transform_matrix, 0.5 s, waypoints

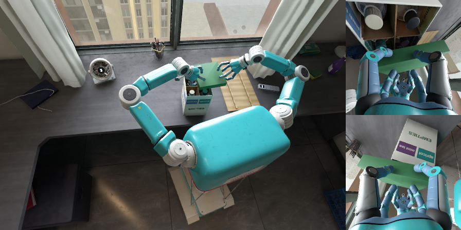R 432 -168 1068, 28 59 -76, -73 65 24, 53, tips 0 -35 123, 38 0 123, 0 31 122, -31 0 122. L 449 -27 1067, 12 -65 -75, 86 45 -25, 54, tips 0 36 123, 38 0 123, 0 -32 123, -32 0 123. Base. Camera -190 412 1930, 45 -21 -87, -35 -93 4
right matrix: -0.630 -0.726 0.278 0.432 -0.482 0.645 0.593 -0.168 -0.610 0.240 -0.756 1.068; gripper: 0.053; thumb: 0.000 -0.035 0.123; index: 0.038 0.000 0.123; middle: 0.000 0.031 0.122; ring: -0.031 0.000 0.122
left matrix: -0.498 0.858 0.123 0.449 0.613 0.449 -0.650 -0.027 -0.613 -0.249 -0.750 1.067; gripper: 0.054; thumb: 0.000 0.036 0.123; index: 0.038 0.000 0.123; middle: 0.000 -0.032 0.123; ring: -0.032 0.000 0.123
base: 0.000 0.000 0.000

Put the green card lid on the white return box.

right matrix: -0.700 -0.608 0.375 0.409 -0.356 0.752 0.555 -0.099 -0.619 0.254 -0.743 1.054; gripper: 0.044; thumb: 0.000 -0.030 0.122; index: 0.028 0.000 0.121; middle: 0.000 0.025 0.121; ring: -0.025 0.000 0.121
left matrix: -0.383 0.924 0.009 0.448 0.682 0.289 -0.672 0.029 -0.623 -0.252 -0.740 1.051; gripper: 0.037; thumb: 0.000 0.031 0.122; index: 0.030 0.000 0.122; middle: 0.000 -0.027 0.122; ring: -0.026 0.000 0.122
